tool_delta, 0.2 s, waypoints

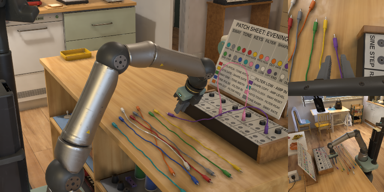R 140 627 1361, -31 87 39, 78 0 62, 21. Base. Camera 677, 0 39 92, 100 0 0

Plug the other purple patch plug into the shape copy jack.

R519499541503500495500 B500500500
